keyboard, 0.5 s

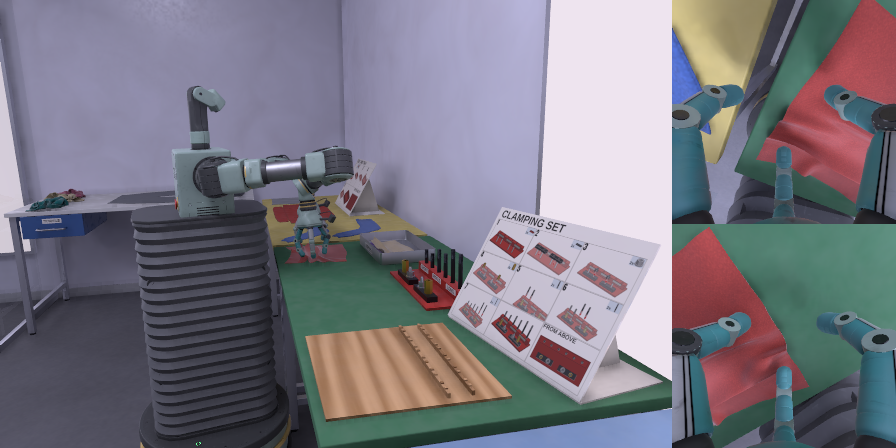R -93 447 1671, 8 99 -12, -84 0 -54, 71, tips 0 -43 146, 37 21 147, -38 22 147. L -113 446 1921, 5 99 13, 91 1 -41, 84, tips 0 50 147, 44 -25 147, -43 -25 146. Base. Camera 486, -1 20 98, 100 3 0

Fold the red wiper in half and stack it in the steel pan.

R> a2 f1 s1 e2 j3 L> d7 f2 w5 e1 j2
